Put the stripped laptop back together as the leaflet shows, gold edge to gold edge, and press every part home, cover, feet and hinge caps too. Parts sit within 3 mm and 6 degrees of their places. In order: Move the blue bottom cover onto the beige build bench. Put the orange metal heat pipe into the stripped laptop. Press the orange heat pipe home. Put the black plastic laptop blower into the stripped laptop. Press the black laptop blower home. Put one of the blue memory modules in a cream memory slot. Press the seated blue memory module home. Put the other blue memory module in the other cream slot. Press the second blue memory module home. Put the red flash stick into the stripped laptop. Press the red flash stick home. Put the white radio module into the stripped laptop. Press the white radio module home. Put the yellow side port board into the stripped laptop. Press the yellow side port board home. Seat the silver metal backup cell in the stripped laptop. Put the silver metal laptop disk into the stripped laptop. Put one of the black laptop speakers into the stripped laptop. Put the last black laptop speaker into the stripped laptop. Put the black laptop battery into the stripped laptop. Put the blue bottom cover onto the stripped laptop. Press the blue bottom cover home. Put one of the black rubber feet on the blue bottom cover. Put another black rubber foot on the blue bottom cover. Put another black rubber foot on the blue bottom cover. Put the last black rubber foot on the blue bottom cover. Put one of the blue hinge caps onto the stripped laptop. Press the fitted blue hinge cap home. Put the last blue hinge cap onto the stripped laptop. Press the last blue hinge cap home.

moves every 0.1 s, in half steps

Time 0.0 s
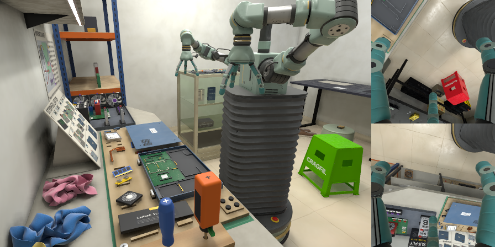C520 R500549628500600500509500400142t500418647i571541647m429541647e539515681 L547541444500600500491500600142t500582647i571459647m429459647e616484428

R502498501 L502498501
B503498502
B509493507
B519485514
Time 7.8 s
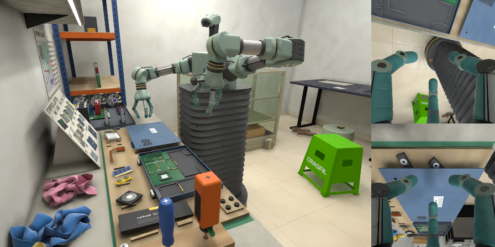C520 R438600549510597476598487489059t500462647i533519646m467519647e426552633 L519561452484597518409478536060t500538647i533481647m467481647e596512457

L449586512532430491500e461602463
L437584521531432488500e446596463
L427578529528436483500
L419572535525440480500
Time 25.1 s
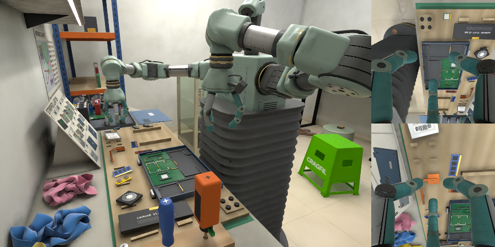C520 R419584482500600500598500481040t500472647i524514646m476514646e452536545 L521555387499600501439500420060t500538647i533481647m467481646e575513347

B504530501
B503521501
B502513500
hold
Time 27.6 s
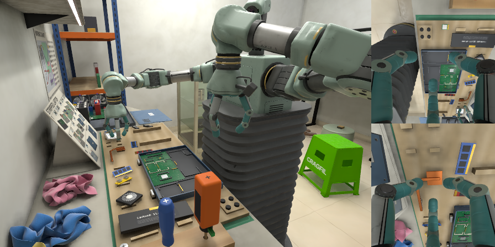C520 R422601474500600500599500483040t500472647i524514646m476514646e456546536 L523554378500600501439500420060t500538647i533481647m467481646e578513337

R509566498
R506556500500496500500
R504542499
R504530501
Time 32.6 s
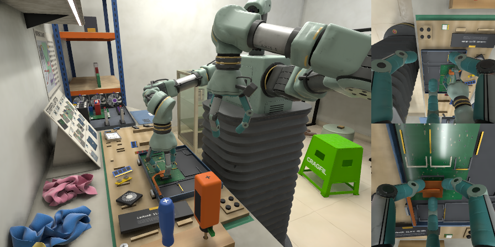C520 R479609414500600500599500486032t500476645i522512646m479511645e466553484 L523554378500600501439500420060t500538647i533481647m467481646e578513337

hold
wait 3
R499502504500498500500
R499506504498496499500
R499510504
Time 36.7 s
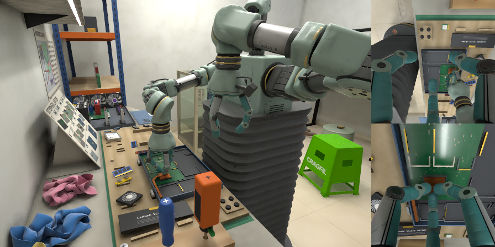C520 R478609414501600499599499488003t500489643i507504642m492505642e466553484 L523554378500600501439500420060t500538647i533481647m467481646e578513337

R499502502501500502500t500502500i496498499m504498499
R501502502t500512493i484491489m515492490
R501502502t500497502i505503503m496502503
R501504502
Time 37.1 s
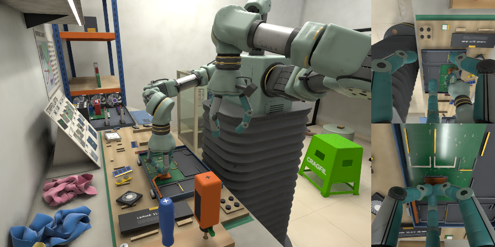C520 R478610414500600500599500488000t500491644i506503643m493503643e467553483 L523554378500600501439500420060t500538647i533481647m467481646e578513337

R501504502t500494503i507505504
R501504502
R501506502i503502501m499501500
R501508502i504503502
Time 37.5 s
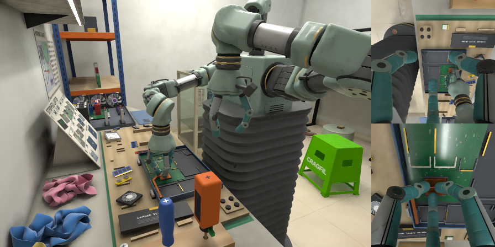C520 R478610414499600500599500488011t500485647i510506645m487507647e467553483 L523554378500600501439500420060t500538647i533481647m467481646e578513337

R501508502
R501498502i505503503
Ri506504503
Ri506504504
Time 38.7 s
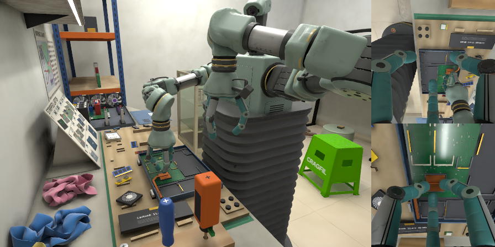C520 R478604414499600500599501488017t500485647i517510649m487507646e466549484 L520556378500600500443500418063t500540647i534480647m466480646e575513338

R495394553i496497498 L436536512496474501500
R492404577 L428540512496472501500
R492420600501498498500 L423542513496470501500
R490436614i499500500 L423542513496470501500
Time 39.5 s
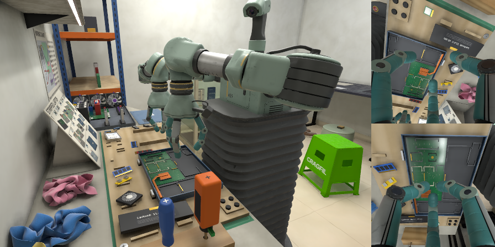C520 R475579446500600499599500488014t500485647i513508647m487507646e455534512 L495571381501600496474496404064t500540647i534480647m466480646e551520343

R487450621 L421542512495470503500
R489450622 L421544512496470501500
R489452622 L421544512496470501500
R489450622 L424542511496470501500
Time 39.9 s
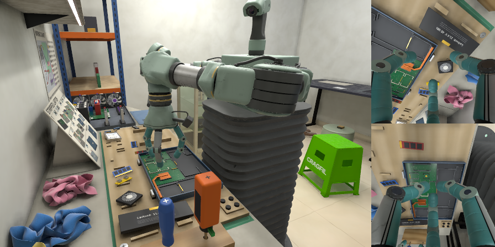C520 R472571466500600499599500488014t500485647i513508647m487507646e454529532 L481579383502600493491494401064t500540647i534480647m466480646e539524349

R489450622 L424542511493470502500
R489450622 L424542511495470503500
R490450620 L424542511495470503500
R490452620 L424542511496470501500
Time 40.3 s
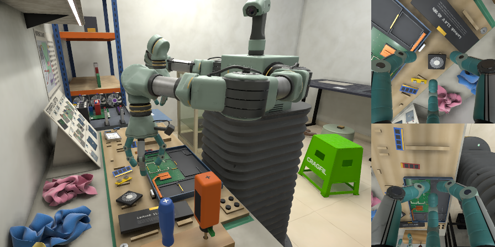C520 R470564485500600499599500488014t500485647i513508647m487507646e459523554 L469586384503600491507491401064t500540647i534480647m465480646e528529357

R491452616 L431540509496472501500
R490454612 L437536509496476501500
R491460593 L452528507498480501500
R496470572 L465518504498486501500
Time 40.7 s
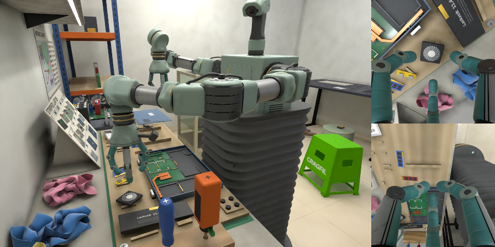C520 R468556505500600499599500488014t500485647i513508647m487507646e469519573 L457593386505599489523489403064t500540647i534480647m465480646e519533366

R498480541 L481510501498490501500
hold
R503494503
hold
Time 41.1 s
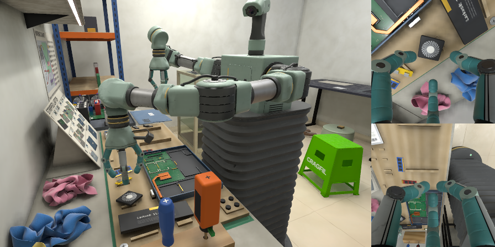C520 R467553512500600500599500489014t500485647i513508647m487507646e472518578 L453595386505599488529487405064t500540647i534480647m465480646e517534369

hold
hold
hold
R503498497
L502496499
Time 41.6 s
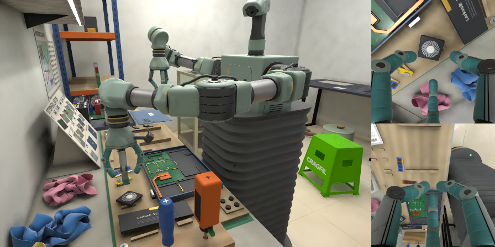C520 R468553512500600500599500488014t500485647i513508647m487507646e472518578 L453595386505599488529487405064t500540647i534480647m465480646e517534369

hold
hold
hold
L507522498
L511548497502498501500
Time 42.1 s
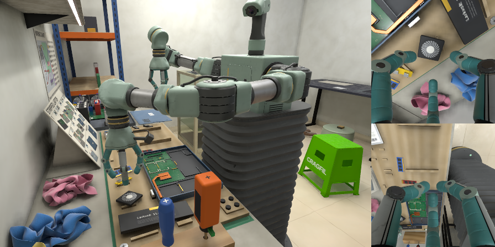C520 R468553512500600500599500488014t500485647i513508647m487507646e472518577 L453597386505599488529487405064t500540647i534480647m465480646e517534369

L514572494
L514578494502496499500
L512566495
L509548496
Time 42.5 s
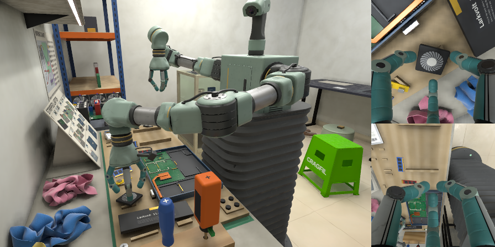C520 R468553512500600500599500488014t500485647i513508647m487507646e472518577 L455608385506599490530488405064t500540647i534480647m465480646e518542368

R504496499 L505524497
hold
hold
hold
Lt500496500i497502500m503502500
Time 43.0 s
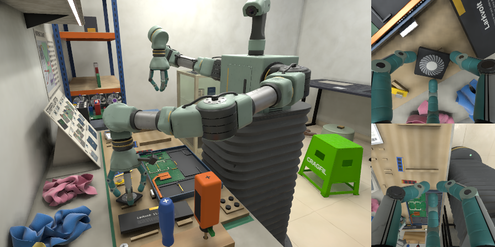C520 R468553512500600500599500488014t500485647i513508647m487507646e472518577 L455612385506599490531488405063t500540647i534480647m466480646e518545368

Lt500495500i496503500m509505500
Lt500495500i496503500m504502500
Lt500495500i496503500m504502500
Lt500495500i496502500m503502500
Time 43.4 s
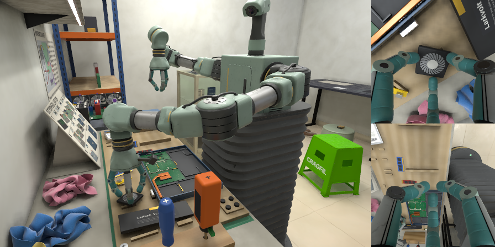C520 R468553512500600500599500488014t500485647i513508647m487507646e472518577 L455612385506599490531488405051t500533647i529483647m471483647e518545368

Lt500498499i498501499
Lt500494498i493504498m508505498
L502500499t500490497i488507496m512507496
L502502499t500490497i487507496m513508495
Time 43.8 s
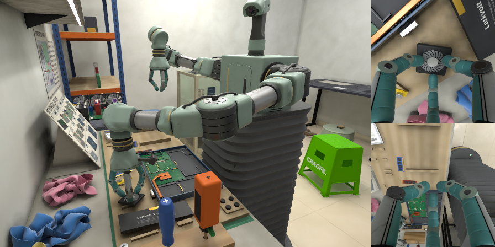C520 R468553512500600500599500488014t500485647i513508647m487507646e472518577 L455612385506599490531488405035t500526645i522487645m479488645e518545368

L504504499t500504502i504498502m495497502
L504504499
L504504499i508495503
Lt500505502m493496502
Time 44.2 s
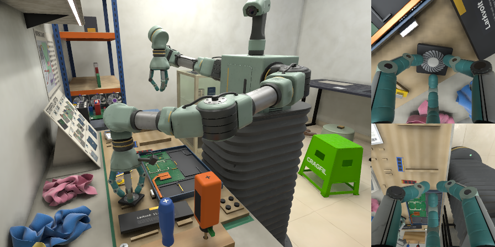C520 R468553512500600500599500488014t500485647i513508647m487507646e472518577 L455612385505599490530488405038t500527646i524486646m477487645e518545368

Lt500505501i503498501m494496502
Li504498501m494496502
Lt500505501m494496502
Li504498501m494496502
Lt500504502m499499501
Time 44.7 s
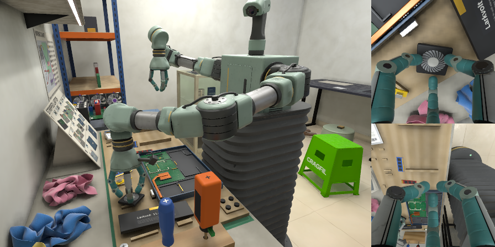C520 R468553512500600500599500488014t500485647i513508647m487507646e472518577 L455612385506599490531488406044t500529646i525486646m472484647e518545368

L505504497i504498502m502501500
L505488497i504497502m503502499
L511470499502504501500
L531454507504518501500
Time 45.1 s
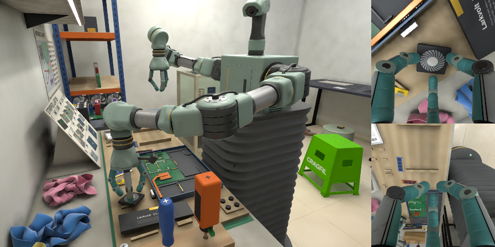C520 R467553511500600500599500488014t500485647i513508647m487507646e472518577 L456610385506599490529489405049t500533648i529483648m474485647e518544368

L554446516506534502500t500498499i498501499
L577460523508554500500t500497499
L588478526510566501500
L594494528512576501500i499501500
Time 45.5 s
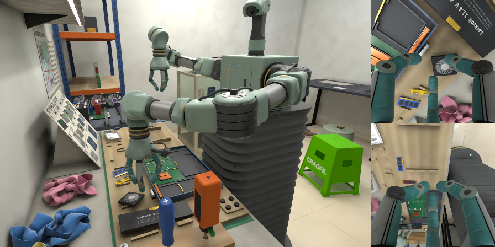C520 R468553512500600500599500489014t500485647i513508647m487507646e472518577 L466604388502600492504492400045t500531647i527484647m474485647e526540359

L594498528512576501500
L590502528512574501500
L584508527510566501500
L563520519506546500500
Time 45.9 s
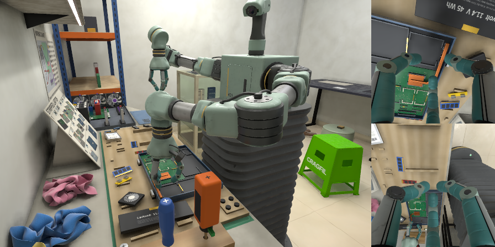C520 R468553512500600500599500488014t500485647i513508647m487507646e472518577 L482605394499600499457499410045t500530647i526485647m474485647e537540351

L540530512
L517526505
hold
L502502501
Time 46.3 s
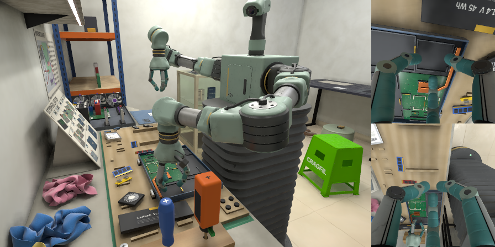C520 R468553511500600500599500488014t500485647i513508647m487507646e472518577 L485609395499600500452499412045t500530647i526485647m474485647e539543349

hold
hold
L502478499t500508500i507496500m493496500
L502460499t500510500i508495500m492495500
L502436499m493496500
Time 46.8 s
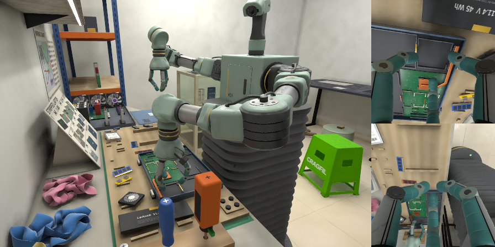C520 R468553511500600500599500488014t500485647i513508647m487507646e472518577 L486605395499600500452500412060t500538647i532481647m468481647e539541349

L502424501501500498500
L502426501
L502440501
L502464501
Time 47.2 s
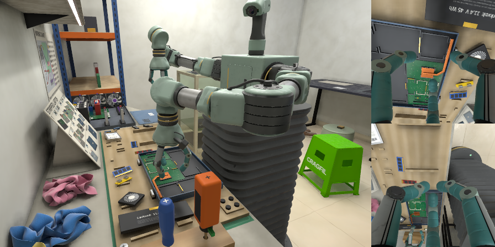C520 R468553512500600500599500488014t500485647i513508647m487507646e472518577 L486594395500600500452500412064t500540647i534480647m466480647e539534349

L502482499
hold
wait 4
L502500501
hold
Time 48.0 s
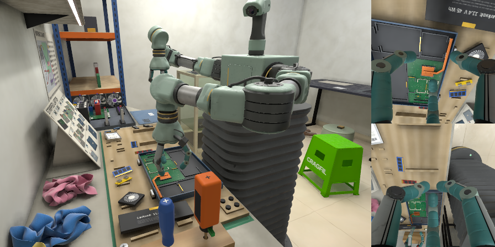C520 R468553512500600500599500488014t500485647i513508647m487507646e472518577 L486593395500600500452500412064t500540647i534480647m466480647e539533349

hold
hold
L487498496499488502500
L470500489498472501500
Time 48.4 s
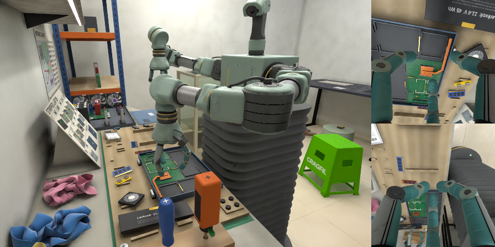C520 R468553512500600500599500488014t500485647i513508647m487507646e472518577 L484593394500600500455500411064t500540647i534480647m466480647e539533349

L447502482496450501500
L430504477494436500500
L418504474494424500500
L412504472491420502500
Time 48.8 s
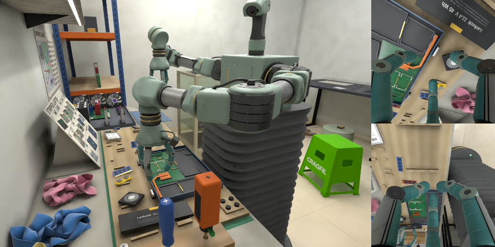C520 R468553512500600500599500488014t500485647i513508647m487507646e472518577 L472594390501600497491497400064t500540647i534480647m466480647e532534354

L414504473491422502500
L420502474491426502500
L435502479493440502500
L453500484495454503500
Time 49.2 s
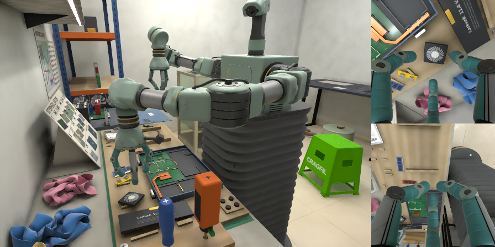C520 R468553512500600500599500488014t500485647i513508647m487507646e472518577 L458595386503600493532492406064t500540647i534480647m466480647e523535362

L474500490497472503500
hold
hold
hold
hold
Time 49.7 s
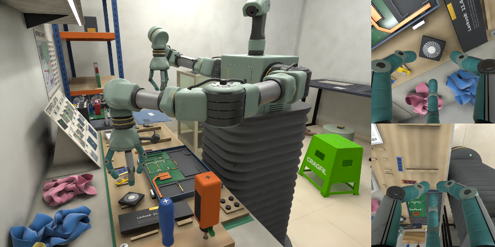C520 R468553512500600500599500488014t500485647i513508647m487507646e472518577 L456595385503600492541492409064t500540647i534480647m466480647e521535365

L503514497498500499500
L503532497499500498500
L506554495497500495500
L506566495495500494500
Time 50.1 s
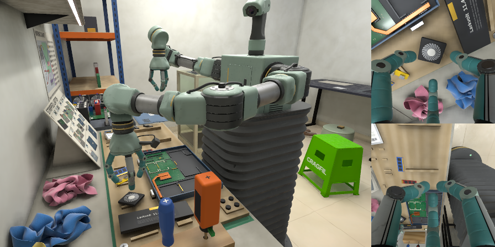C520 R468553512500600500599500488014t500485647i513508647m487507646e472518577 L456600385504600491541491409064t500540647i534480647m466480647e520538365

L506564493
L506556495
L506540495498500499500
L505528497
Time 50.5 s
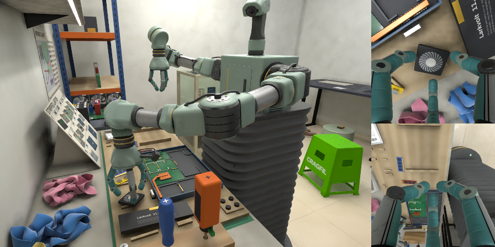C520 R468553512500600500599500488014t500485647i513508647m487507646e472518577 L456610384506599489541488409064t500540647i534480647m466480647e519544367

L505516497
hold
hold
hold
Lt500494500i495503500
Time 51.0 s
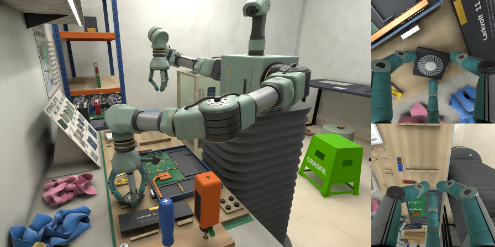C520 R468553512500600500599500488014t500485647i513508647m487507646e472518577 L457612384506599489541487409064t500540647i534480647m466480647e520545367

hold
L502500499t500494500i500501500
L502502499t500494499i501500499
R502498499 Lt500494499
Lt500497499i495503499m504503499
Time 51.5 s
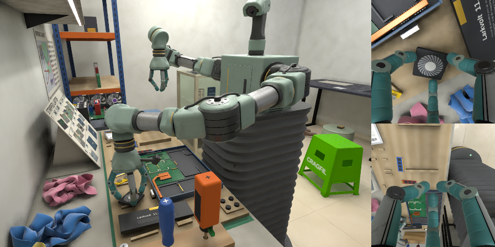C520 R468553512500600500599500488014t500485647i513508647m487507646e472518577 L457612384506599489541487410060t500534647i534480646m466480647e519545367

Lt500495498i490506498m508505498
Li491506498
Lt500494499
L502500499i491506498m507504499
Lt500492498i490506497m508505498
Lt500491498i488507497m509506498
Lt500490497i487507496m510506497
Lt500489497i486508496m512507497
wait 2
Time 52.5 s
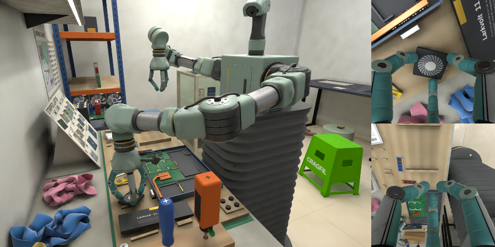C520 R468553512500600500599500488014t500485647i513508647m487507646e472518577 L457612384506599489541488409056t500534646i532481646m468481646e519545367

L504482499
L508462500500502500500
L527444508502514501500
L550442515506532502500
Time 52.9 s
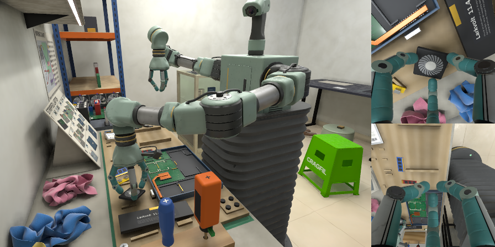C520 R467553512500600500599500488014t500485647i513508647m487507646e472518577 L459606384505599489537488408052t500533646i528482646m470481646e520542365

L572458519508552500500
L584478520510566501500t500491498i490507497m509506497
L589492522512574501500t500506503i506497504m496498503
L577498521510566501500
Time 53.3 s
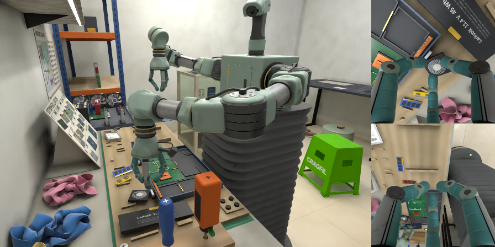C520 R468553512500600500599500488014t500485647i513508647m487507646e472518577 L472603388501600494499494400034t500526645i521488645m478487645e530539356

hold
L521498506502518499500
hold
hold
